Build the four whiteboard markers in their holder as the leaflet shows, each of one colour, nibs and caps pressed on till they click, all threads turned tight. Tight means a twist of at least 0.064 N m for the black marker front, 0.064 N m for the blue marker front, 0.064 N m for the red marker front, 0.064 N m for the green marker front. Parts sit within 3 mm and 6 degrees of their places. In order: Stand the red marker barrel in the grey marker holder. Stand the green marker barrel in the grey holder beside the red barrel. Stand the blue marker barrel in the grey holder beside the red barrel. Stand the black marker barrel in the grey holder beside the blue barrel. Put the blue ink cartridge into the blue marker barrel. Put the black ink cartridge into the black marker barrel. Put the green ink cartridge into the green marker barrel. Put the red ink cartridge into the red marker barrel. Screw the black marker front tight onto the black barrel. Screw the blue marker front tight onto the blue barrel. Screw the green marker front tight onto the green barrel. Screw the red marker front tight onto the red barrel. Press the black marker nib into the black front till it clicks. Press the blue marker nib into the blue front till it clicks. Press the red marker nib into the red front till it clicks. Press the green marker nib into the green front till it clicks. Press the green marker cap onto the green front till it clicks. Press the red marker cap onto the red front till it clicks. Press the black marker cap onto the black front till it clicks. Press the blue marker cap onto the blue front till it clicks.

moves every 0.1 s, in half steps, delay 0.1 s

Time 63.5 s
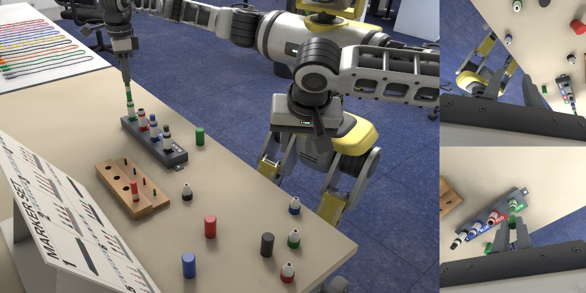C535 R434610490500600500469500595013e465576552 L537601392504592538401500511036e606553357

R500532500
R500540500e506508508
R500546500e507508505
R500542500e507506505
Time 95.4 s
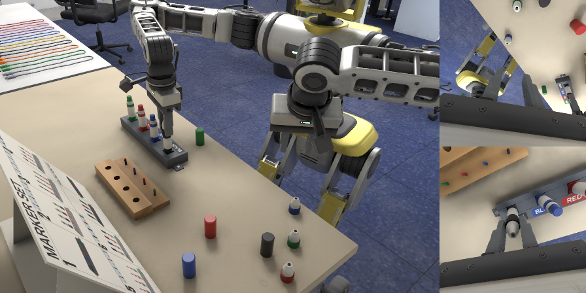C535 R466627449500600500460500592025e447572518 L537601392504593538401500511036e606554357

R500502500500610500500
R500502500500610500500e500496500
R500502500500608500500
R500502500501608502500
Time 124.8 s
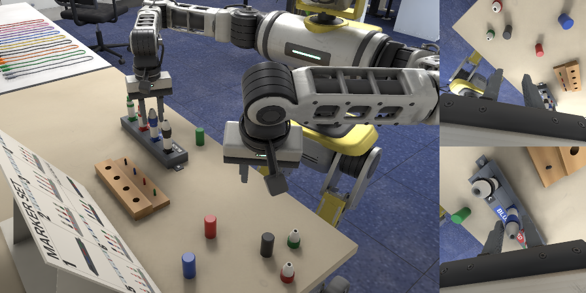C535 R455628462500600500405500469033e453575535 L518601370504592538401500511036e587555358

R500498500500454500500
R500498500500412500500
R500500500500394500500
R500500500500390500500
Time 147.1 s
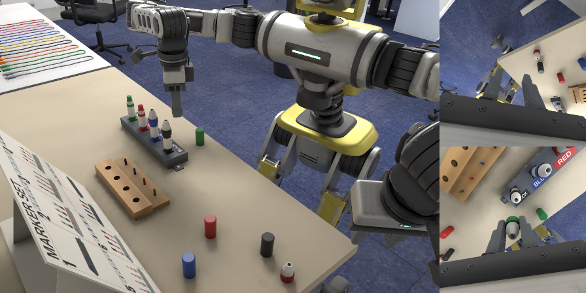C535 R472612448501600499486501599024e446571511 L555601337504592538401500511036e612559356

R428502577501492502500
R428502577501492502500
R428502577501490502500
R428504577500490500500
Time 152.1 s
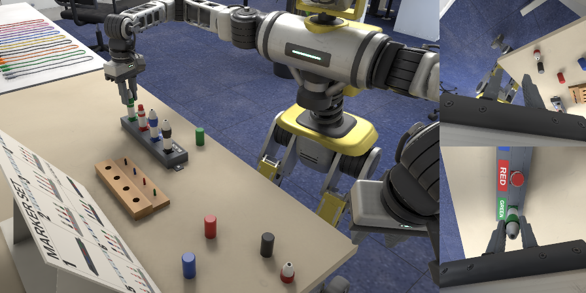C535 R434627490499600500437500422024e467575554 L555601337504592538401500511036e612559356

R500506500500608500500
R500506500500606500500
R500506500500598500510
R500506500500562500509
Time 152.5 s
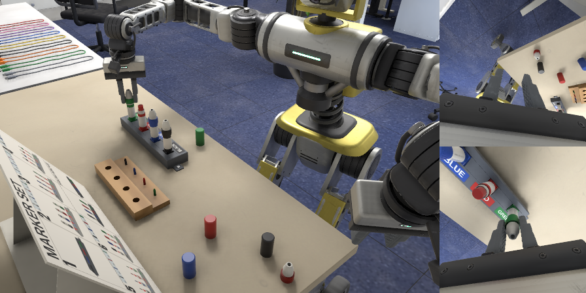C535 R434628490499600500400499492024e467575554 L555601337504592538401500511036e612559356

hold
R498506501500504500500
hold
hold
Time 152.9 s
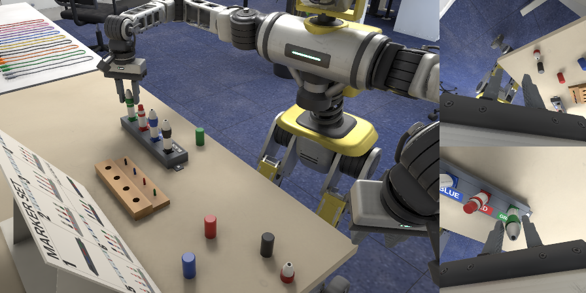C535 R434628490499600500402499519033e467575554 L555601337504592538401500511036e612559356

R502498499500492500500
R500498500500454500500
R500500500500414500500
R500500500500394500500
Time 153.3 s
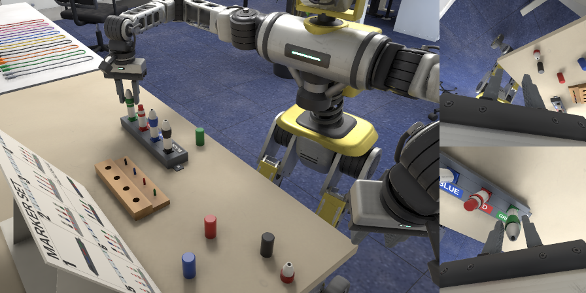C535 R434628490499600500400499504033e467575554 L555601337504592538401500511036e612559356

R500500500502390499500e500506500 Le502500499
R500498500502390499500
R499498498500390500500
R500502500500392500500
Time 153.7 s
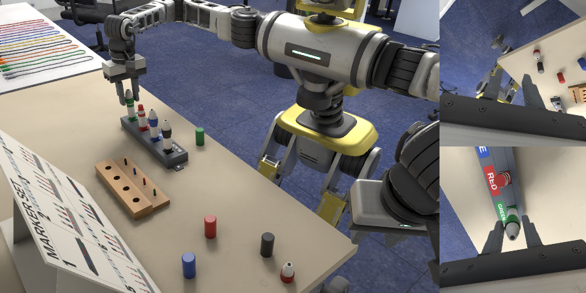C535 R434628490499600500429500429033e467576554 L555601337504592538401500511036e612559356

R500500500500392500500
R500498500500390500500
R500498500500390500500
R501500502500390500500
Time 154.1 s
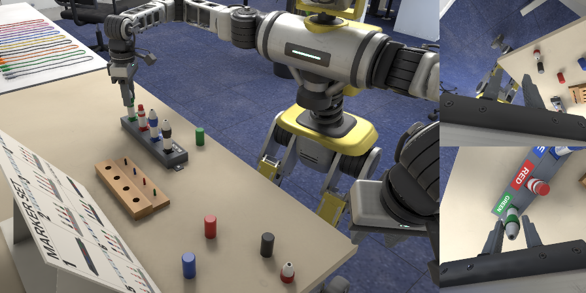C535 R434628490499600500505500400033e467575554 L555601337504592538401500511036e612559356

R500500500500390500500
R500500500502392499500e497504500
R500500500502392499500
R500500500500390500500
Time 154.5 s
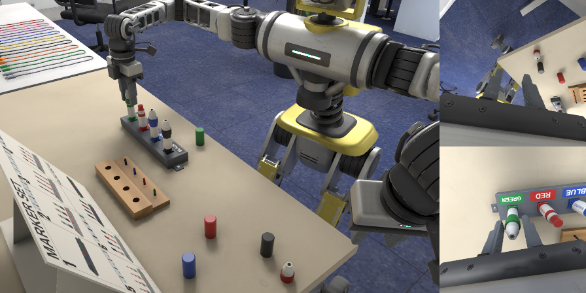C535 R434628490500600500577500436033e467575554 L555601337504592538401500511036e612559356

R500498500500390500500
R500498500500390500500
R500500500500390500500
R500500500500392500500e500506500 Le499500498
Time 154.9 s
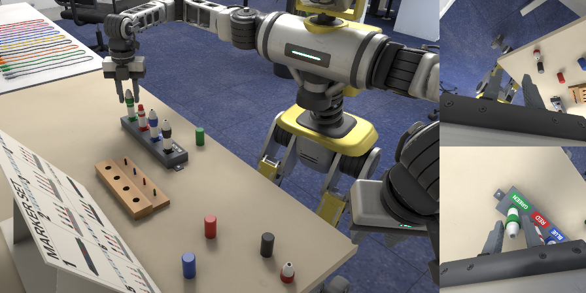C535 R434627490500600500599500515033e467575554 L555601337504592538401500511036e612559356

R500500500500392500500
R499498498500390500500
R500500500502390499500
R500500500502390499500
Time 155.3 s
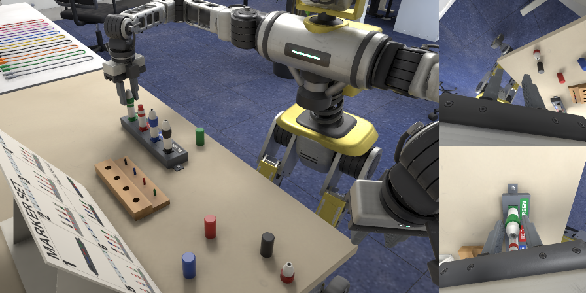C535 R434627490499600500555501583033e467576554 L555601337504592538401500511036e612559356

R500500500500390500500
R500498500500390500500
R500500500500392500500
R500500500500392500500
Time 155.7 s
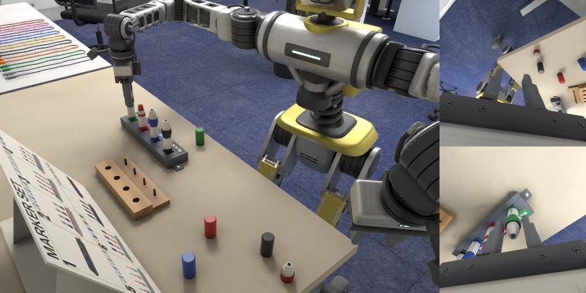C535 R434627490499600500475500597033e467575554 L555601337504592538401500511036e612559356

R500500500500398500500
R500500500500436500500e499508498 Le499500498
R500500500
hold
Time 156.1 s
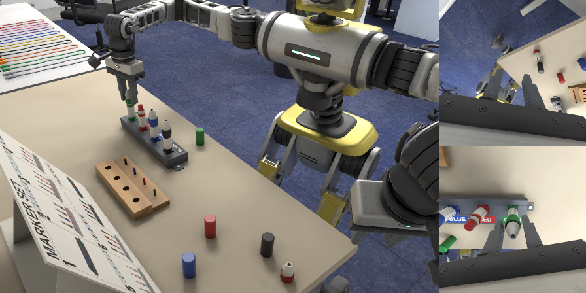C535 R434627490500600500419500559033e467576554 L555601337504592538401500511036e612559356

R501500502503500500486
hold
R500500500500500500500
hold
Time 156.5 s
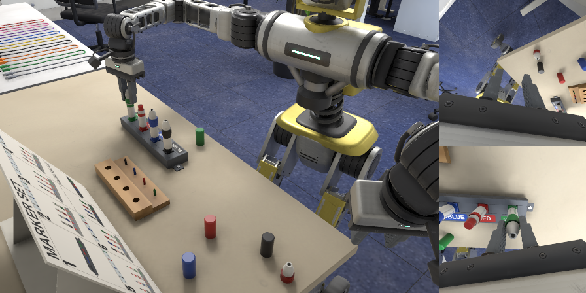C535 R434627490499600500419499558024e467576554 L555601337504592538401500511036e612559356

hold
R500500500500500500494
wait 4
R501502502
hold
hold
hold
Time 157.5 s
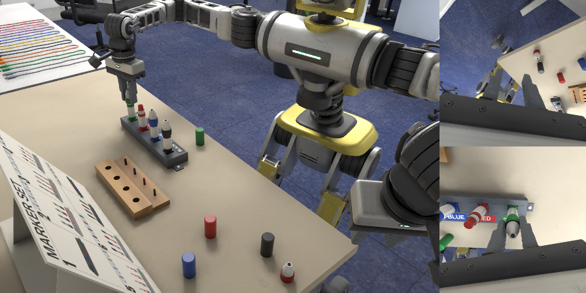C535 R434627490499600500419499558024e467576554 L555601337504592538401500511036e612559356

R500502500500546500500
R500502500500594500500
R500502500500608500500
R500502500499608498500
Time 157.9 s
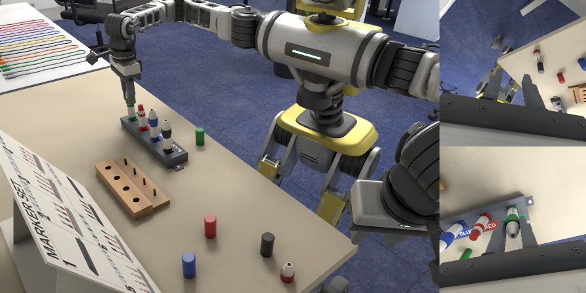C535 R434627490499600500452499588024e467576554 L555601337504592538401500511036e612559356

R500502500499610498500
R500502500500610500500
R500502500500610500500
R500502500498610501500
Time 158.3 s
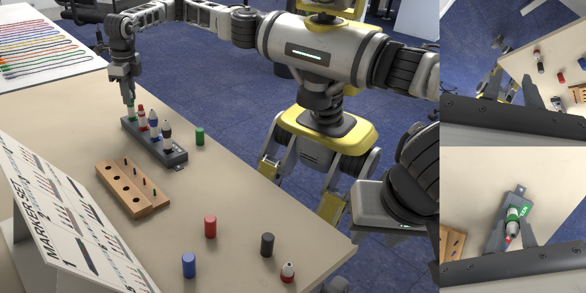C535 R434627490500600500533500594024e467575554 L555601337504592538401500511036e612559356

R500502500498610501500
R500502500500608500500e498504501
R500502500500608500500 Le498494501
R500502500500610500500
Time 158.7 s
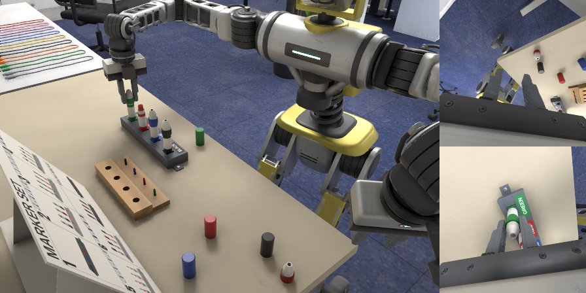C535 R434627490500600500592500539024e467575554 L555601337504592538401500511036e612560356

R500502500500610500500
R500502500500610500500
R500502500500610500500
R500502500500610500500e500506500 Le499500498
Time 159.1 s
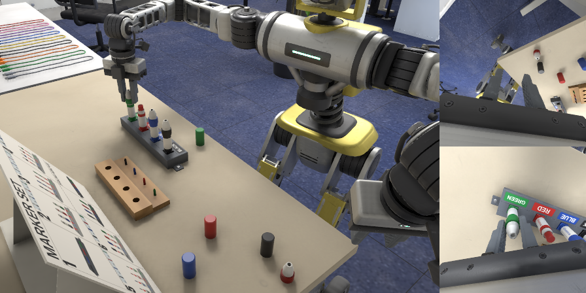C535 R434627490500600500591500458024e467575554 L555601337504592538401500511036e612559356

R500502500501610502500
R500502500501608502500
R500502500500608500500
R498502501500610500500
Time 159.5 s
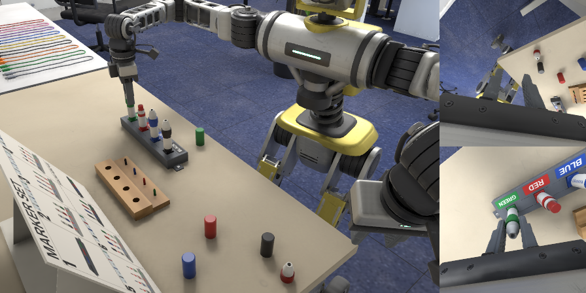C535 R434627490499600500530500405024e467576554 L555601337504592538401500511036e612559356

R498502501500610500500
R501504502500610500500
R501504502500610500500
R500504500500610500500
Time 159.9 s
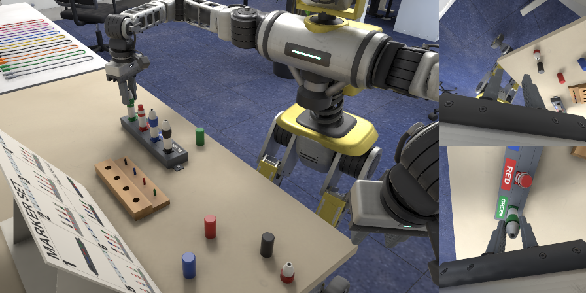C535 R434627490499600500449499414024e467575554 L555601337504592538401500511036e612559356

R500504500500610500500e497504500
R500504500499610498500
R501504502499608498500
R501504502499602498510
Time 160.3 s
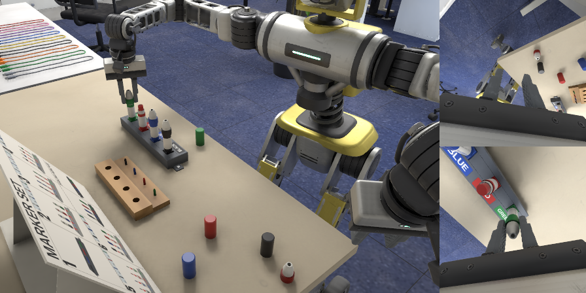C535 R434628490499600500402499481024e467575554 L555601337504592538401500511036e612559356

R500504500502564499509
R500502500502522499500
hold
R500498500498492501500
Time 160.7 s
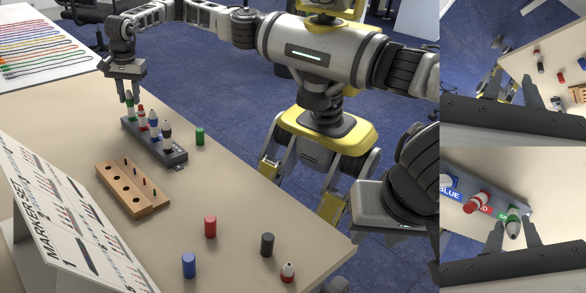C535 R434628490500600500402499520033e467575554 L555601337504592538401500511036e612559356

R500500500500452500500
R500500500500412500500
R500500500500394500500e500506500 Le499500498
R500500500502390499500
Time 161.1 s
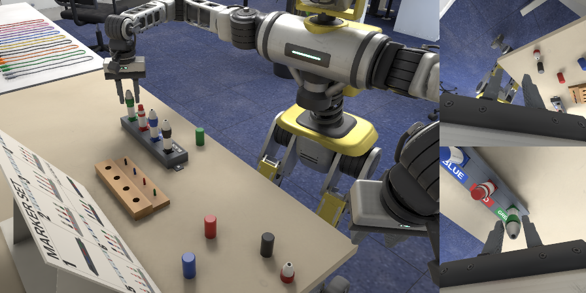C535 R434628490499600500403499475033e467575554 L555601337504592538401500511036e612559356

R499500498500390500500
R500502500500392500500
R501500502500390500500
R500500500500390500500
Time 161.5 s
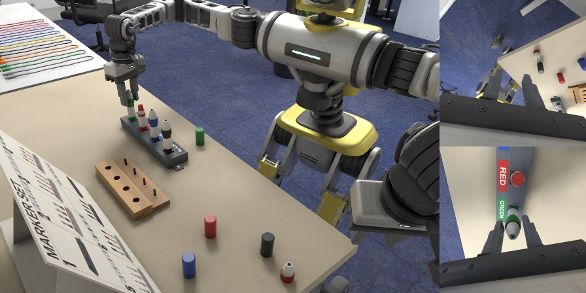C535 R434628490500600500454500411033e467576554 L555601337504592538401500511036e612559356

R500500500500390500500
R500500500500390500500
R500500500501392502500
R500500500501392502500e497504500
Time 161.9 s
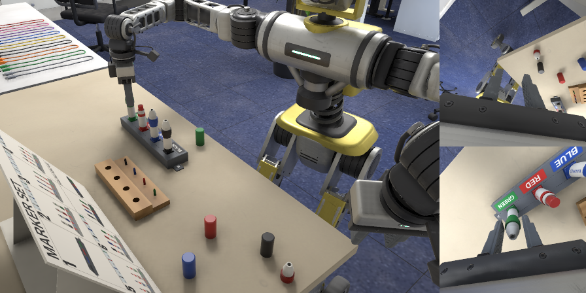C535 R434628490500600500535500406033e467575554 L555601337504592538401500511036e612559356

R500500500502390499500
R500500500502390499500
R500500500500390500500
R500500500500390500500
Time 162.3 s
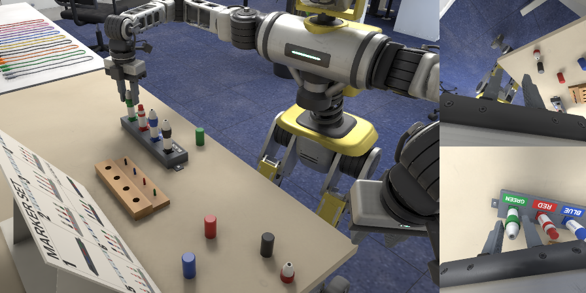C535 R434628490499600500593501464033e467575554 L555601337504592538401500511036e612559356

R500500500500392500500
R500500500500392500500
R500500500502390499500e500506500 Le499500498
R500500500502390499500
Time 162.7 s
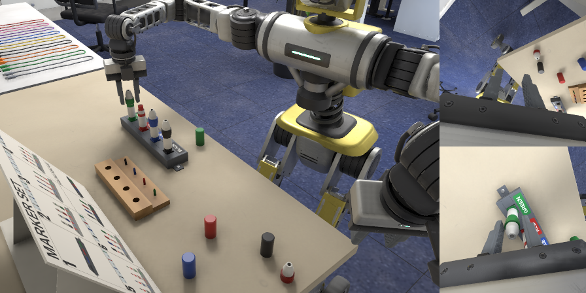C535 R434628490499600500590501544033e467575554 L555601337504592538401500511036e612559356

R499500498500390500500
R500500500500390500500
R500500500500392500500
R500500500502392499500
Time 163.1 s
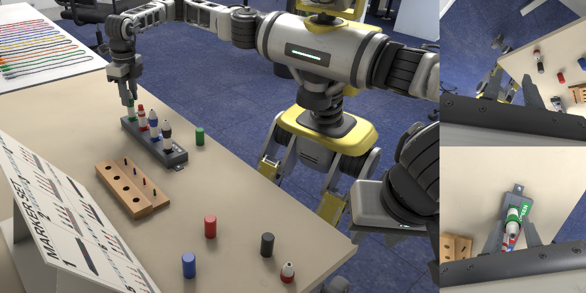C535 R434628490499600500527500596033e467576554 L555601337504592538401500511036e612559356

R500500500502390499500
R500500500500390500500
R500500500500390500500
R501500502500398500500e500506500 Le499500498
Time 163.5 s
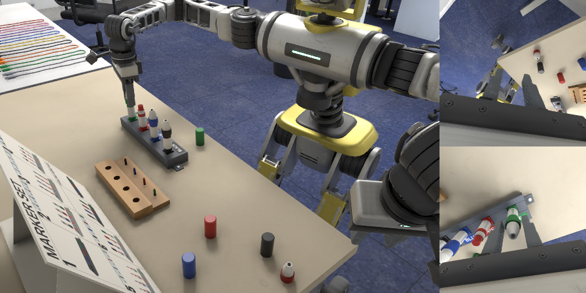C535 R434628490500600500446500584033e467575554 L555601337504592538401500511036e612559356

R500500500500438500500
R500500500500478500500
hold
R500500500500502500486
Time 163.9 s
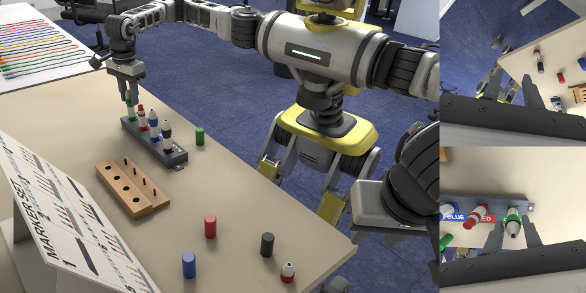C535 R434628490500600500418500558033e467576554 L555601337504592538401500511036e612559356

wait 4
R500500500500500500494
hold
hold
R500500500500546500500
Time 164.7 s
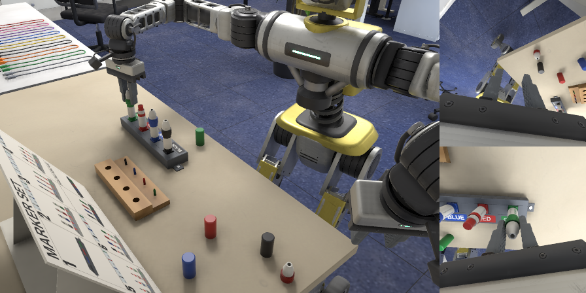C535 R434628490500600500419500558024e467576554 L555601337504592538401500511036e612559356

R500500500500592500500
R500500500500608500500
R498500501500608500500
R498500501500608500500
